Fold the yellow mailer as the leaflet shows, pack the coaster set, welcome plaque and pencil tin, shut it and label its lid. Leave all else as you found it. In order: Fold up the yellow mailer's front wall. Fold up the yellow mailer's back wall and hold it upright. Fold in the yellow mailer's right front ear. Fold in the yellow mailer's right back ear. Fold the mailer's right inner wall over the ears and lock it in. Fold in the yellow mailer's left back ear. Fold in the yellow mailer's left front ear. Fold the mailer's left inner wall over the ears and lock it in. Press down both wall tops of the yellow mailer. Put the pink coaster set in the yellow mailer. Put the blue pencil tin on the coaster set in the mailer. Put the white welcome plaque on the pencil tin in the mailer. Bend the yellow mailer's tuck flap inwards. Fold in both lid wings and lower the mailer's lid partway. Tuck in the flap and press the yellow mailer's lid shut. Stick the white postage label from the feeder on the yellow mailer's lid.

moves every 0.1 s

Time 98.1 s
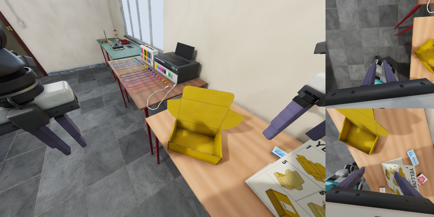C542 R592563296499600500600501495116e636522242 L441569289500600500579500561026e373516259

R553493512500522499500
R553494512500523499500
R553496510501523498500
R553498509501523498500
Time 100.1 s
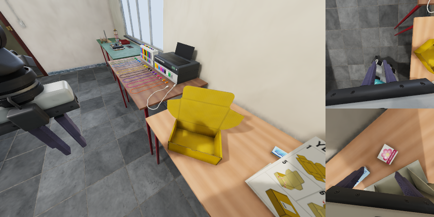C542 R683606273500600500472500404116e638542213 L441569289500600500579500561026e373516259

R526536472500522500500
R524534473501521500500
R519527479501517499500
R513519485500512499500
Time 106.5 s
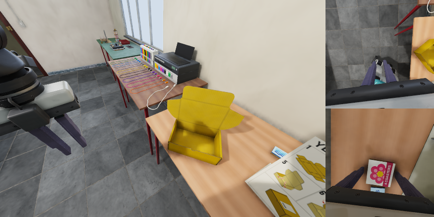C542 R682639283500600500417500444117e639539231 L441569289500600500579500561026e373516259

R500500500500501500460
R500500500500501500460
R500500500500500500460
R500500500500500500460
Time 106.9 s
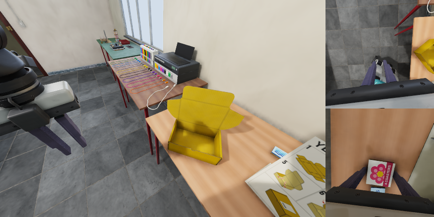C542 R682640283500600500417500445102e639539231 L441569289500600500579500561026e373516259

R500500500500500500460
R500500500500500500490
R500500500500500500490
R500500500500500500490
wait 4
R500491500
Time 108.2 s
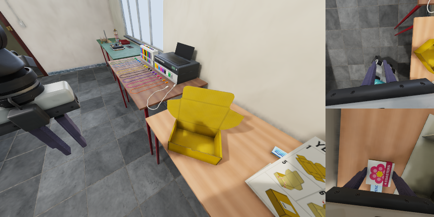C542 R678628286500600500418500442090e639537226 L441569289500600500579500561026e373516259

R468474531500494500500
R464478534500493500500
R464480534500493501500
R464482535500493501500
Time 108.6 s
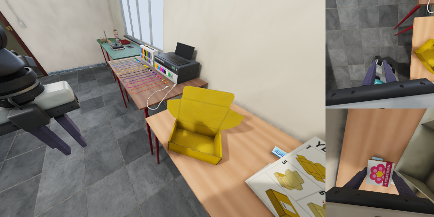C542 R661616302500600500425500433090e639536231 L441569289500600500579500561026e373516259

R463486536500493500500e497492525 Le500501500
R462492536500493500500
R462495536501493501500
R460499535500493501500
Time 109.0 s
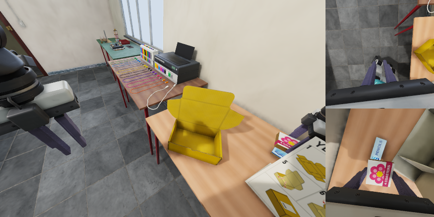C542 R646613316500600500432500426090e637533243 L441569289500600500579500561026e373516259

R459499533500493500500
R454499523501493500500
R450500510501492500500
R449499497500492501500
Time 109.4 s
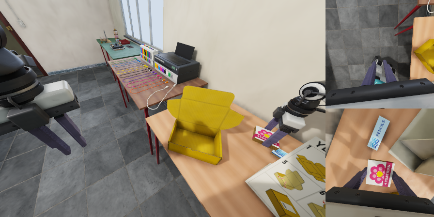C542 R623613326501600500442501418090e634532253 L441569289500600500579500561026e373516259

R450499487500493501500e500495499
R450499483500493501500
R450499482500493501500
R450500481499493501500
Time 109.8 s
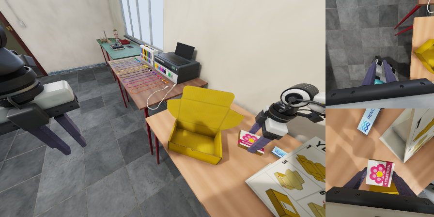C542 R603613320501600501450501413090e634530252 L441569289500600500579500561026e373516259

R450500482499493501500
R449499487500494500500
R448499493500494500500
R449500504499494501500e481492534
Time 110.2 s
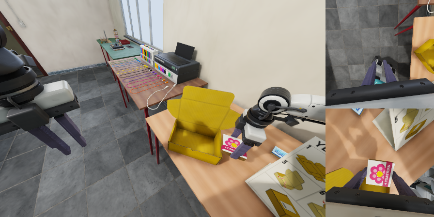C542 R581613314501600500459501409090e630530260 L441569289500600500579500561026e373516259

R451500515500495501500
R454499524500497500500
R455499529500498501500
R457499531501497501500
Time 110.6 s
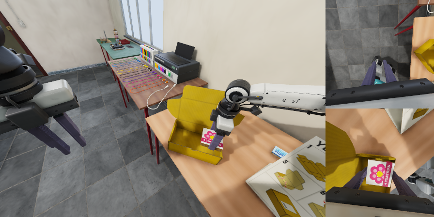C542 R557613324500600499465499406090e616527278 L441568289500600500579500561026e374516259

R459500529501497501500
R468500523501498500500
R478499516
R489499508
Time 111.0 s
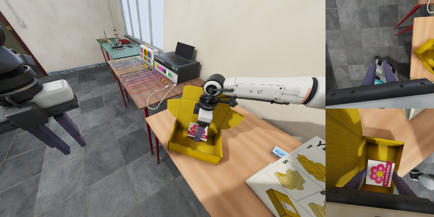C542 R544613333501600500467500405090e603528289 L441568289500600500579500561026e374516259

R497499502
hold
hold
R501506501
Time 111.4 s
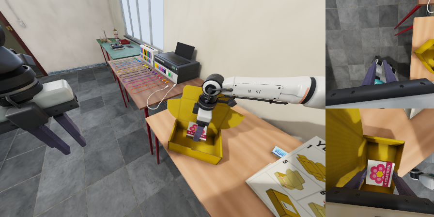C542 R544613334500600500467500405090e602528289 L441568289500600500579500561026e374516259

R501515501
R501525501
R502531502e495512504
R502533501
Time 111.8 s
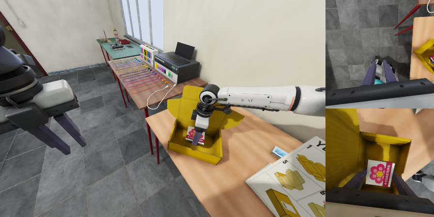C542 R545625334500600500467500405090e601533291 L441568289500600500579500561026e373516259

R501530501
R501526501
R501521501
R500516500
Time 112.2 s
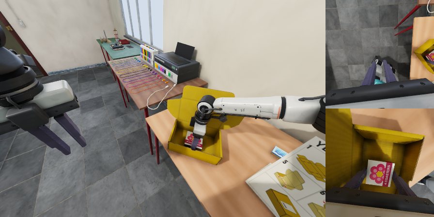C542 R545635335500600500467500405090e599539292 L441569289500600500579500561026e373516259

R500512500
R500506500
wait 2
R500501499500500500514
hold
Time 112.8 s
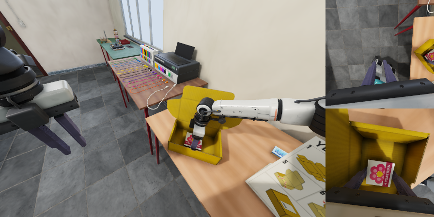C542 R545638335500600500467500405090e599541292 L441569289500600500579500561026e373516259

hold
hold
hold
hold
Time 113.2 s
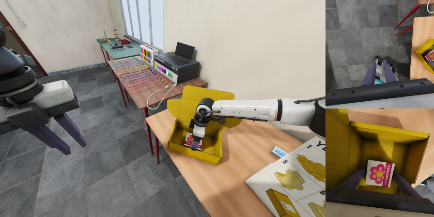C542 R545639334500600500467500405104e599541292 L441568289500600500579500561026e373516259

R500494500
R500484500
R500470500
R499457499
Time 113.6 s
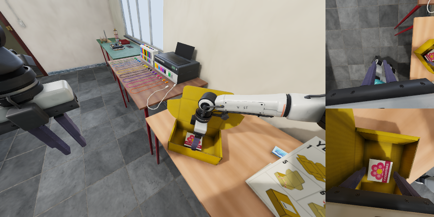C542 R545629334500600500467500405104e600537291 L441568289500600500579500561026e373516259

R503451497500500500477
R511453493500501500500e515475489
R523466489499503500500e522480483
R538486483499505500500
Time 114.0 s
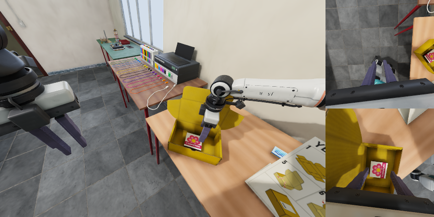C542 R553612331500600500464500407081e608528286 L441569289500600500579500561026e374516259

R548499480499507500500
R550501479500507500500
R550501479500507500500
R550501479499507500500
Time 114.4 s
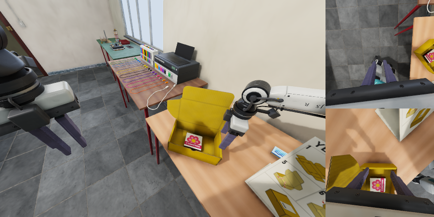C542 R575612321499600501454500411081e624529270 L441569289500600500579500561026e373516259

R550501480499507499500
R551501482499507499500
R551501487500507500500
R553501495500507500500e511502471
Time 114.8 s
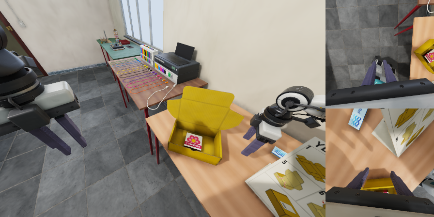C542 R595613315499600501446500416081e634532252 L441569289500600500579500561026e373516259

R553501504499507499500
R551500514499507499500
R550500518500507499500
R550500521500507499500
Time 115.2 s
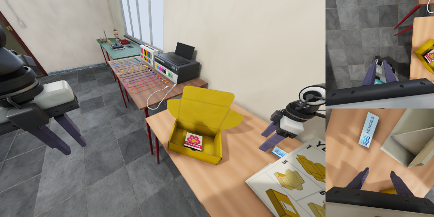C542 R621612321500600500436499423081e636532248 L441569289500600500579500561026e373516259

R550501518500507499500
R551504512501507499500
R550508501501507499500
R548512487501508499500
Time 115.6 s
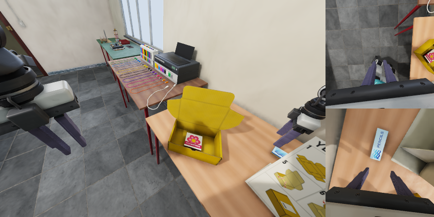C542 R643615324500600500428500431081e634533251 L441569289500600500579500561026e373516259

R543516476500508499500e505504484
R539518470500507499500e506503480
R532516472500506500500
R524512477500504500500
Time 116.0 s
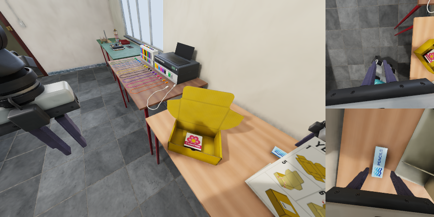C542 R658622313499600500422499438081e637535244 L441569289500600500579500561026e373516259

R514507486500503499500
R505503495
R501501499500500500500
R500500500
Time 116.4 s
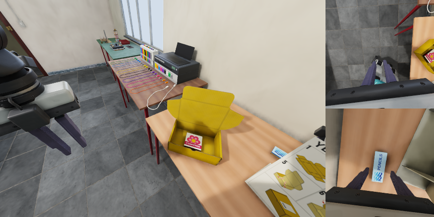C542 R662624309500600500420500440081e638536241 L441569289500600500579500561026e373516259

hold
R501504501
R503512502500499500500
R504523501
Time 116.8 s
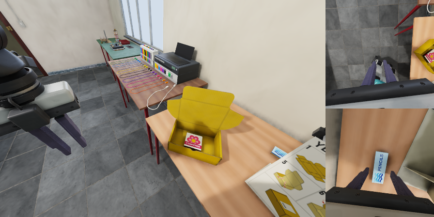C542 R663628310500600500421500439081e637536243 L441569289500600500579500561026e373516259

R502532500
R500532500
R500526500
R500516500
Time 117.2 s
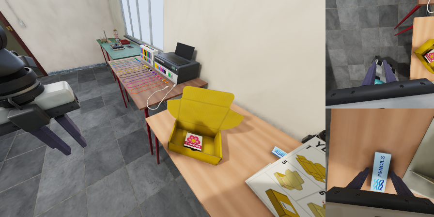C542 R663640309500600500421499439081e636540247 L441569289500600500579500561026e373516259

R500506501
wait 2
R500500500500500500460
R500500500500500500460
R500500500500500500460
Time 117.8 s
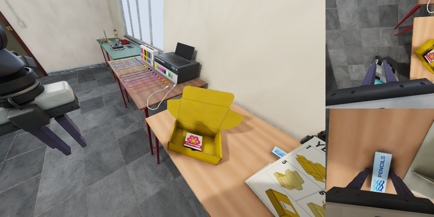C542 R663641310500600500421500439081e635541248 L441569289500600500579500561026e373516259

hold
R500500500500500500460
R500500499500500500490
R500500499500500500490
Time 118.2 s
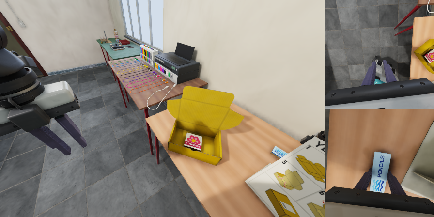C542 R663641310500600500421500439054e635541248 L441569289500600500579500561026e373516259

R500500500500500500490
hold
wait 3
R500490500
R499478501
